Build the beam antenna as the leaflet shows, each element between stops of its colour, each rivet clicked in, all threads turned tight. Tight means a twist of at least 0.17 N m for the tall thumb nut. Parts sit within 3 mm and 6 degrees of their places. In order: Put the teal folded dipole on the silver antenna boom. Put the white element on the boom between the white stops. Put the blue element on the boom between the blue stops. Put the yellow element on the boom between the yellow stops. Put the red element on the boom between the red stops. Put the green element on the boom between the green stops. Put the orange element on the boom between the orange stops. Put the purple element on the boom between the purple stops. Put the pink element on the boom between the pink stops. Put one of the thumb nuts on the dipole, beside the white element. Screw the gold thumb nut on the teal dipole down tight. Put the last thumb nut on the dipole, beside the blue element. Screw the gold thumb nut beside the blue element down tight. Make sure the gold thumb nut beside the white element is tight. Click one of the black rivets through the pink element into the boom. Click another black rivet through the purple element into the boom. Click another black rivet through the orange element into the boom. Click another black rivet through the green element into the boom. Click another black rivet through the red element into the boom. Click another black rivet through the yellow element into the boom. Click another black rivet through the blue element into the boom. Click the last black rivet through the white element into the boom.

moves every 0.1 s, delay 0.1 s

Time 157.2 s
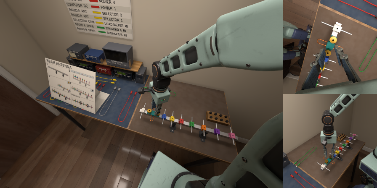C552 R519632326500600500465500594032e540504263 E533552

R485506505500486500500
R489509503500488500500
R494512502500493500500
R498512501
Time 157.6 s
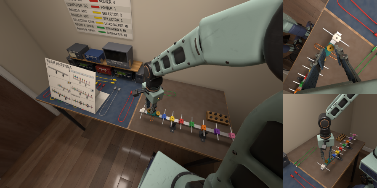C552 R512634328500600500446500584032e539506268 E533552

R500508500
hold
hold
R501500500500500500484
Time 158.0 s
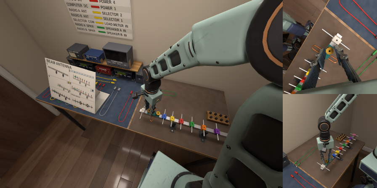C552 R512638328500600500445500583032e538507270 E533552

hold
R500500500
hold
hold
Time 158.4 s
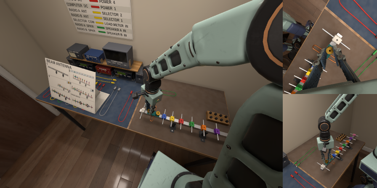C552 R512638328500600500445501583022e538507270 E533552

hold
R499500500501500500492
hold
hold
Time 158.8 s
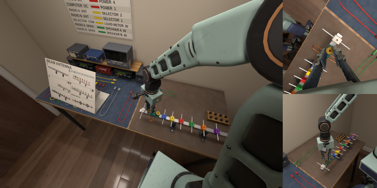C552 R512638328501600500444500583022e538507270 E533552

R499500500500506501500
R499500500500512501500
R499500500500509500500
hold
